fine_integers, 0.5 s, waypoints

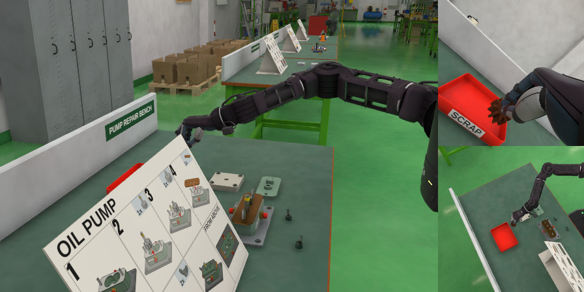R 709 -157 990, 46 2 -89, 89 1 46, 0, tips 13 32 104, 18 41 105, 4 49 106, -11 39 102, -23 40 92. Base. Camera 353 841 1375, 23 -91 -34, -97 -25 1
70949,-15698,98977,19432,19773,4917,20,1304,3216,10406,1805,4096,10497,361,4896,10610,-1071,3864,10169,-2294,3989,9210,0,0,0

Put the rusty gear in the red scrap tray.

78941,-13849,96377,18120,18851,6475,0,1211,4323,10005,1737,3787,10390,395,3969,10182,-1071,3954,10169,-2285,3987,9210,-14,-12,0
